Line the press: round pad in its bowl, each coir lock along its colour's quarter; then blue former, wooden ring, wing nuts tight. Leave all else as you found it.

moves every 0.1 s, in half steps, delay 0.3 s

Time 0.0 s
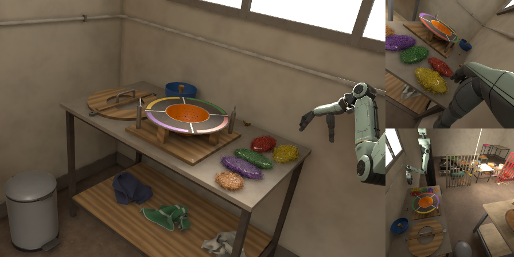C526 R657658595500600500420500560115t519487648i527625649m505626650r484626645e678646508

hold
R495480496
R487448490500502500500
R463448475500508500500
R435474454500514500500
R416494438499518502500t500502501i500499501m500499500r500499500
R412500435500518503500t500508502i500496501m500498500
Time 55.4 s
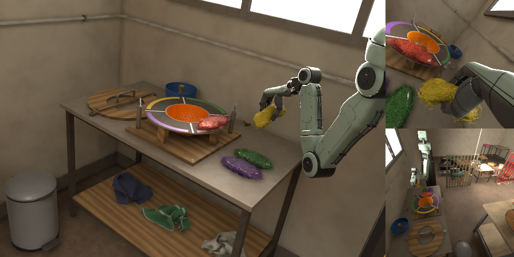C526 R599643603497600506439494579031t519527648i527576650m506578650r484572645e637658532

R410470531500494500500r500499500
R405484531500494500500
R405494531502494501500m500499500
R406498530503494502500
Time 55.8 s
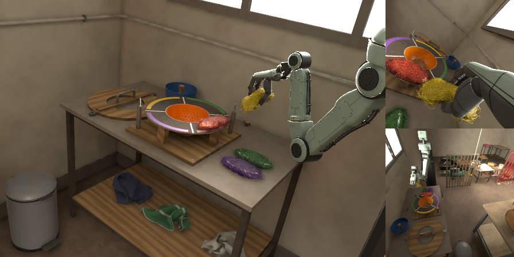C526 R583629609494599511436488576029t519528648i527575650m506577650r484571645e626651544

R405500531505494504500
R405502531505494504500
R405506531504494505500
R405506531504494505500
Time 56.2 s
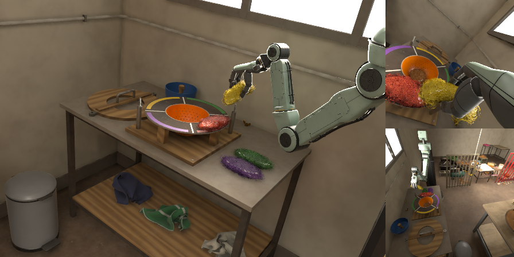C526 R561627616494599510432489573029t519528649i527575650m506576650r484571645e615644550

R406508533505494504500
R405510531506494505500
R405514531506494505500
R406514533505494504500
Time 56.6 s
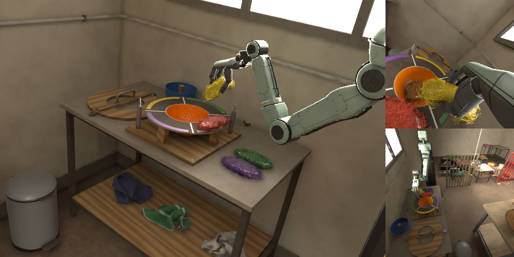C526 R540628623492599512429486569029t519528649i527575650m506576650r484571645e605637552

R406514533504494505500
R406516533505494506500
R407516531506494505500
R410516531505496504500
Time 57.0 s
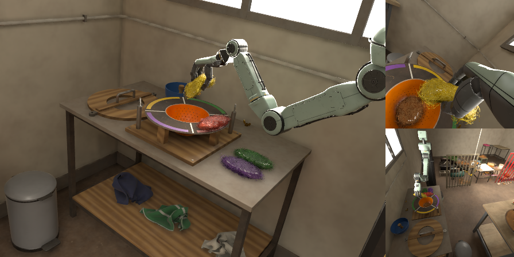C526 R518630630490599514426483565029t519528649i527575650m506576650r484571645e596629555

R420514528504496505500
R432512524504496505500
R439512522505496504500
R451522519505498504500
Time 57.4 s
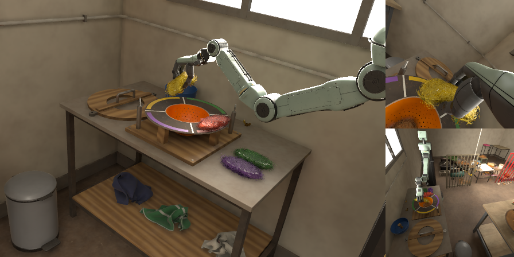C526 R497633637487598515424481561029t519528649i527575650m506576650r484571645e586617558

R468540513502498504500
R484536508
R496516505
hold
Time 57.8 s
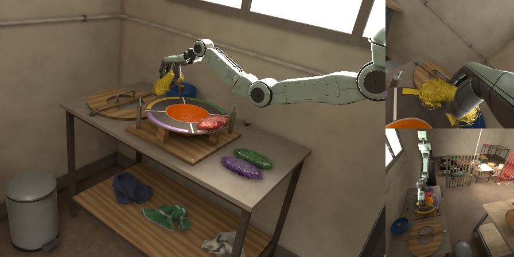C526 R483636642485597517422478559029t519528649i527575650m506576650r484571645e580605561

R503504502502500501500
R502502501
hold
hold
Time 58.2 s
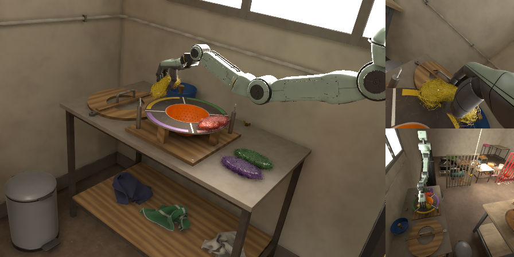C526 R481640643484597517422477558029t519528649i527575650m506576650r484571645e579604561

R500510500
R499522502
R499534502
R500536500
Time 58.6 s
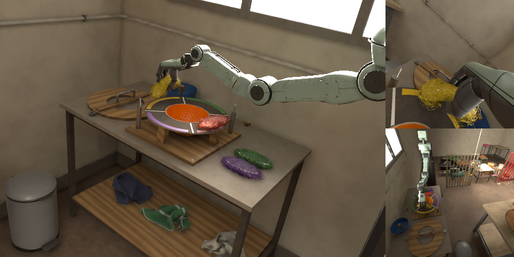C526 R481641643484597517422477558029t519528649i527575650m506576650r484571645e579604561

R501536498
R500532500
R500528500
R500522500
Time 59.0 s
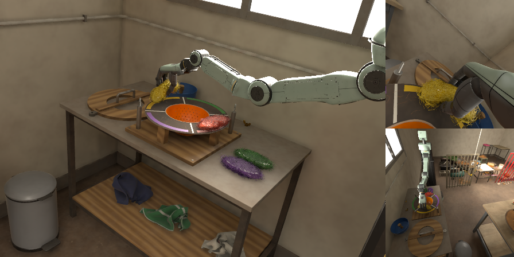C526 R481647643484597517422477558029t519528649i527575650m506576650r484571645e580605561

R501520498t501500500i500502500m500502500r499503501
R500518500t500503500r499505501
R500514500t500501500i500507500m500507500r500512500
R500508500t500497500i500511500m500510500r501511499
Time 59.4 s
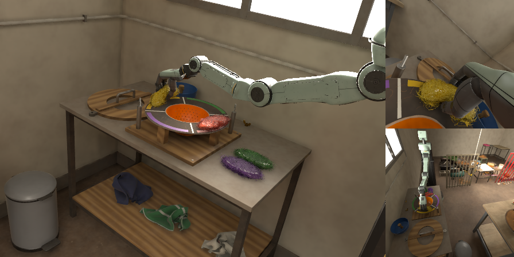C526 R481653643484597517422477558029t519528649i527575650m506576650r484571645e580606561

R500504500t500492500i501515500m500512500r501512500
Rt500487500i501517500m500512500r500514500
Rt500485500i500515500m500511500r499515500
Rm500511500r499514500
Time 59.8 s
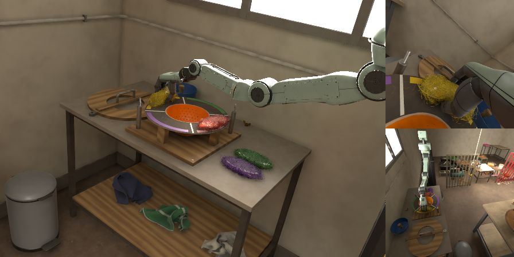C526 R481656643484597517422477558036t519528649i527582650m506583650r484581645e580606561

Rt500490500i500507500m500511500r500512500
Rt500488500i500507500m500511500r500511500
Rt500486499i500507500m500509500r500509500
Rt500488499
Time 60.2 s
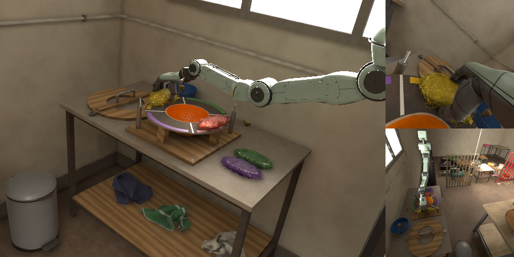C526 R481656643484597517422477558067t519513649i527601650m505597650r484598645e580606561

Rt501491499
Rt500499500
Rt500503500
R503482500t500501501i500503500m500503500r500503500
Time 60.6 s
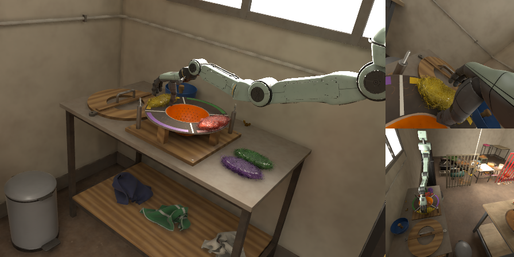C526 R481656643484597517422477558089t519500648i527609650m505609650r483610646e580606561

R507448500
R526436505498500499500t500500501
R556448509495500496500t500501500
R580464512495500494500
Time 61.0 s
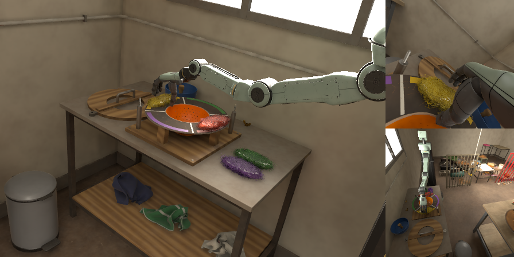C526 R481655643484597517422477558091t519500648i527610650m505610650r483611646e580606560

R591470515495500494500
R596472514492500494500
R599472514490500493500
R598470515492500491500
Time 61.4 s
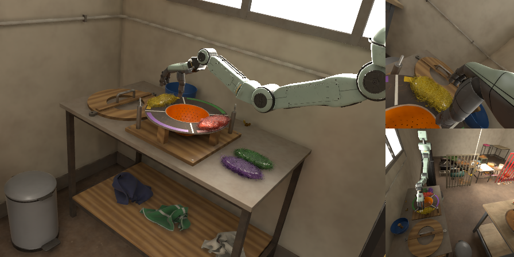C526 R492644644486598516422479559093t520500649i527612650m505612650r483613646e586613561

R600472517493500492500
R600472517493500492500
R598472515492500491500
R598470515492500491500
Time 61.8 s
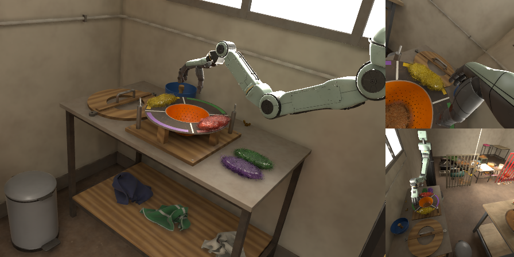C526 R514637647490599511421486560094t520500649i527612650m505612650r483613646e595619565

R600470517492500494500
R600470517492500494500
R600470517492500491500
R591478515493500492500
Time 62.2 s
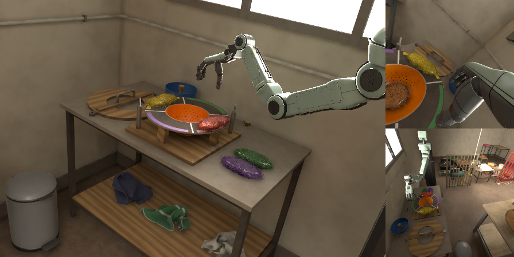C526 R536631650495600506421492560094t520500649i527612650m505612650r483613646e604620569

R564504510494500495500
R538524506
R516518502
hold
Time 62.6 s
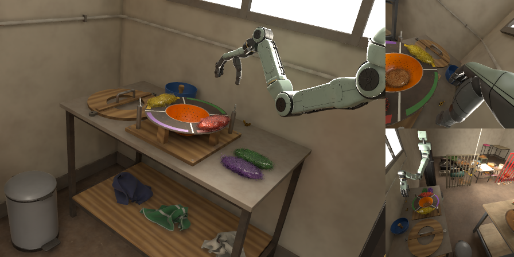C526 R557625653499600502420498560094t520500649i527612650m505612650r483613646e613619575

hold
hold
hold
B499500504
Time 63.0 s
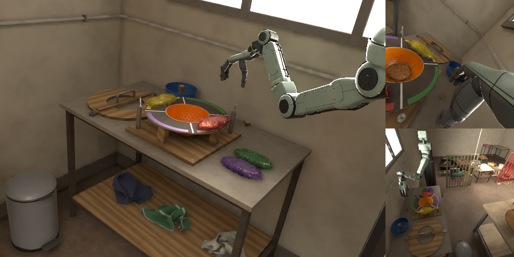C526 R563628653500600500420501560094t520500649i527612650m505612650r483613646e616621575

B497500511
B496500518
B495500525
R498500499 B493500531
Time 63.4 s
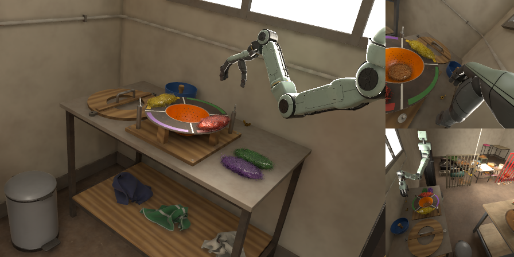C526 R562628653500600499420501560094t520500649i527612650m505612650r483613646e616621575

B491500537
R500500497 B490500542
R500498497 B490500547
R498500499501500498500 B488499551
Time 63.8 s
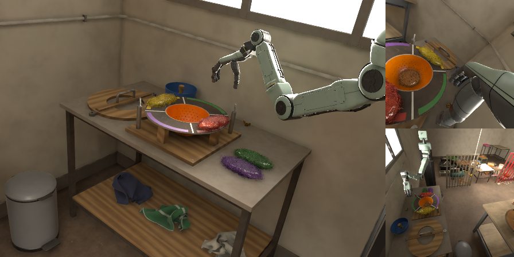C526 R550628642501600500415501553094t520500649i527612650m505612650r483613646e611621570

B487499556
R500498497 B486499559
B486499562
B485499564
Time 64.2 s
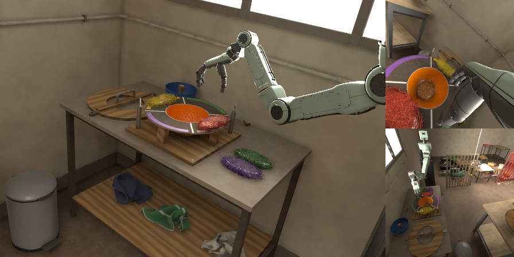C526 R532629621501600500408501540094t520500649i527612650m505612650r483613646e603621559

B485499566
B485499567
R500500500 B485499567
B484499567
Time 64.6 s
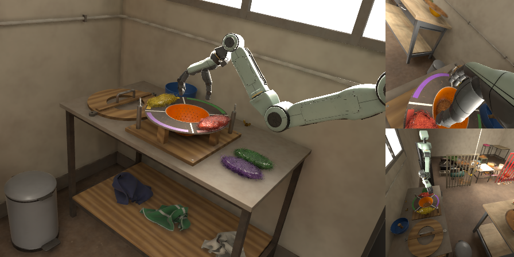C526 R514628589501600500402501521094t520500649i527612650m505612650r483613646e596621543

B484499567
B485499565
B486499562
B486499560
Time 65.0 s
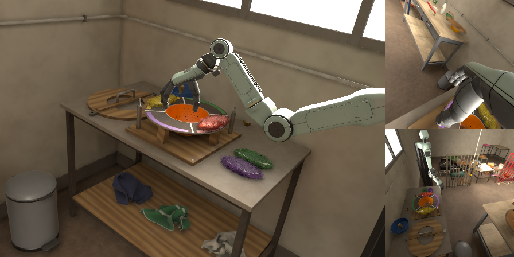C526 R501628552501600501400501500094t520500649i527612650m505612650r483613646e591621524

B487499556
B488499552
B489499547
B490499543
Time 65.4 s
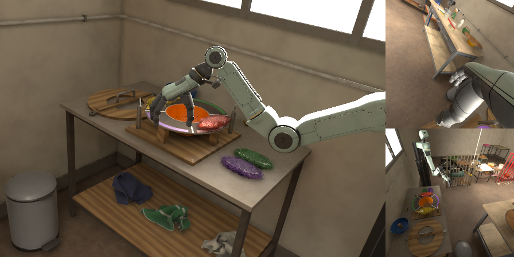C526 R497628517501600501402501481094t520500649i527612650m505612650r483613646e591621506

R500500503 B491499537
B493499531
B495499525
B496499519
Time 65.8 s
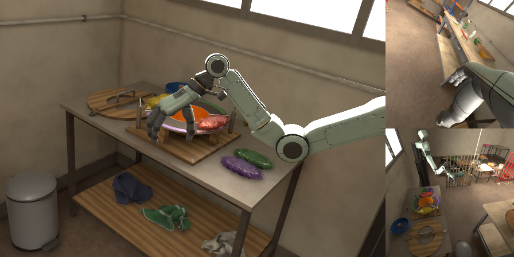C526 R498628490501600501405501467094t520500649i527612650m505612650r483613646e593621492

B497500513
R500500503 B499500506
B503500506
B512500514
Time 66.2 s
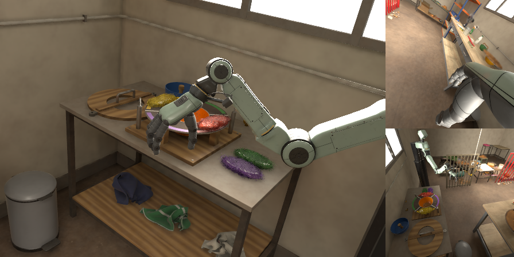C526 R500628477501600501408501461094t520500649i527612650m505612650r483613646e595621485

B524500528
R493504492 B535501541
B543502551
R498502493 B549502556
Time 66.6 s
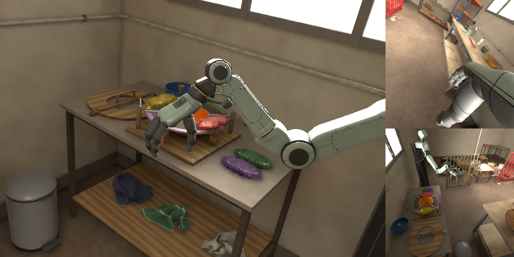C526 R498628471500600501409500458094t520500649i527612650m505612650r483613646e593621482

B553503559
R501498498 B554503561
B552503559
B548503554
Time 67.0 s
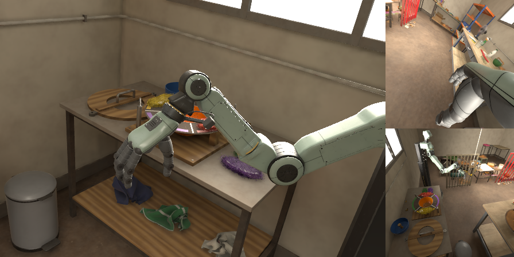C526 R484628431501600501416501445094t520500649i527612650m505612650r483613646e578621459

R503498502 B542502547
B533502537
B523501526
B512501512
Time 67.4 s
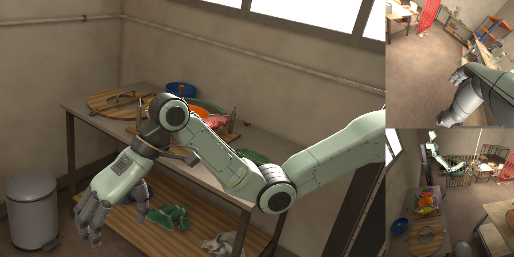C526 R476629384501600501427501431094t520500649i527612650m505612650r483613646e564621427

R501496508 B504501501
B503501495
B507501491
B511501487
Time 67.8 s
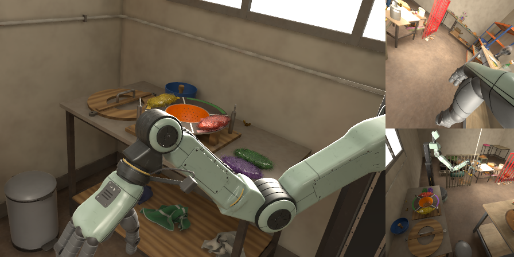C526 R475629366500600502432502427094t520500649i527612650m505612650r483613646e559621411

B515500483
R498502499 B519500479
R499500504 B523500476
B526500473
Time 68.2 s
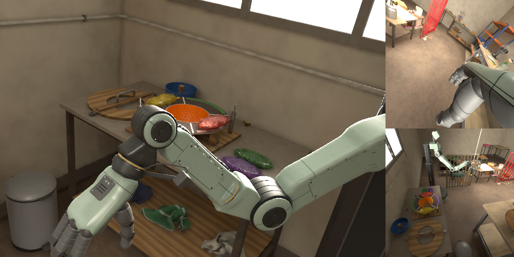C526 R471628369500600501430501428094t520500649i527612650m505612650r483613646e556621412

B529500469
B533499465
B536499461
B539499459
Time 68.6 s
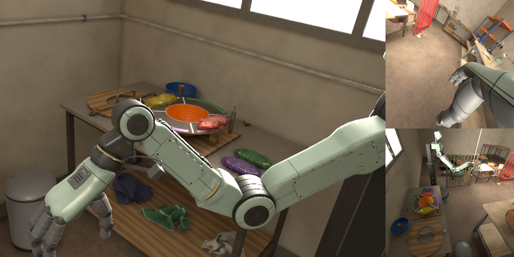C526 R458628375500600501425501434094t520500649i527612650m505612650r483613646e547621411

B542499457
B545498453
R497500500 B548498449
R498500503 B550498448
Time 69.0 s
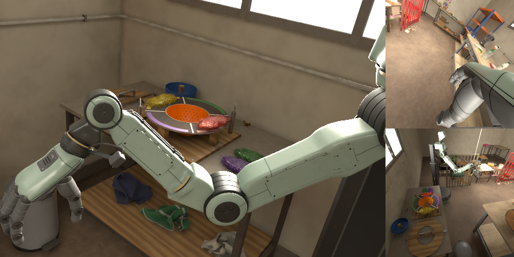C526 R439628387500600501418501443094t520500649i527612650m505612650r483613646e532621412

B553497446
B555497443
B557497442
B559496440
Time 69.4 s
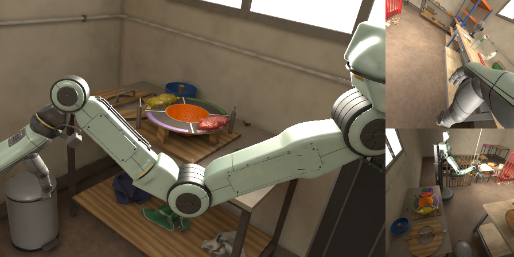C526 R416628405501600501410501456094t520500649i527612650m505612650r483613646e513621416

R499500502500502500500 B561496438
B562496439
B563496438
B564496436
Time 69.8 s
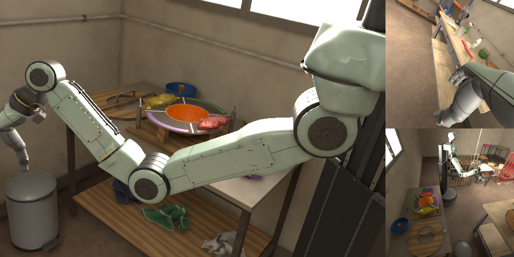C526 R393628432501600501404501473094t520500649i527612650m505612650r483613646e490621425

B566495435
B566495435
B567495436
B567495436
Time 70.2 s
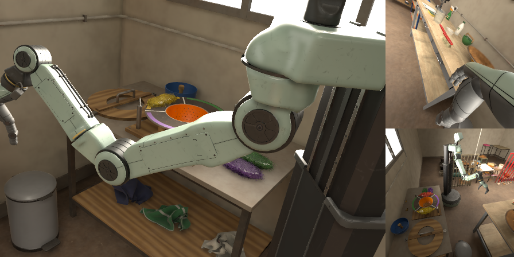C526 R373628465501600501400501493094t520500649i527612650m505612650r483613646e467621438

B566495435
B566495436
R502500501 B566495436
B566496437
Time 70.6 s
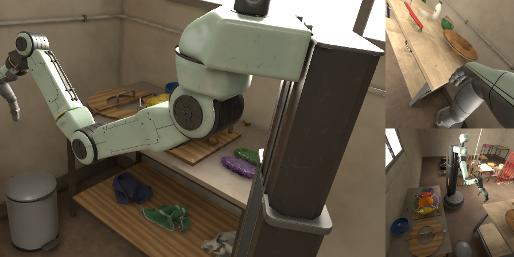C526 R360628503501600501401501514094t520500649i527612650m505612650r483613646e447621457

B565496437
B564496437
B562495438
B560496440
